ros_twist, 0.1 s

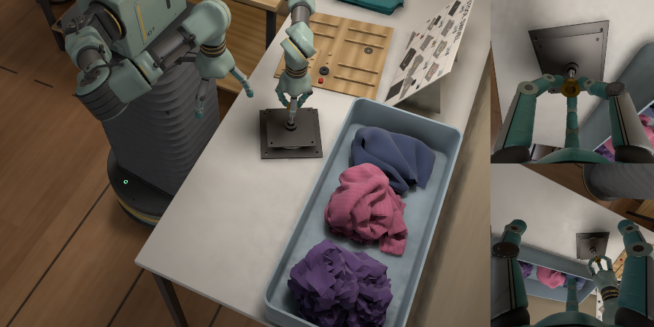R 443 -183 1117, 0 0 -100, 0 100 0, 142, tips 0 -82 147, 71 41 147, -71 41 147. L 555 28 915, -1 0 -100, 55 84 0, 25, tips 0 18 146, 20 -11 146, -17 -11 146. Base. Camera 987 -871 2110, -31 46 -83, 84 54 -2

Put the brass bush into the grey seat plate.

right_twist: {linear: {x: 0.000, y: 0.000, z: 0.000}, angular: {x: 0.00, y: 0.00, z: 0.00}}
right_gripper: {position: 0.142}
right_thumb: {thumb_x: 0.000, thumb_y: 0.000, thumb_z: 0.000}
right_index: {index_x: 0.000, index_y: 0.000, index_z: 0.000}
right_middle: {middle_x: 0.000, middle_y: 0.000, middle_z: 0.000}
left_twist: {linear: {x: 0.001, y: 0.000, z: -0.037}, angular: {x: 0.00, y: 0.00, z: 0.00}}
left_gripper: {position: 0.010}
left_thumb: {thumb_x: 0.000, thumb_y: 0.000, thumb_z: 0.000}
left_index: {index_x: 0.000, index_y: 0.000, index_z: 0.000}
left_middle: {middle_x: 0.000, middle_y: 0.000, middle_z: 0.000}
cmd_vel: {linear: {x: 0.000, y: 0.000}, angular: {z: 0.00}}
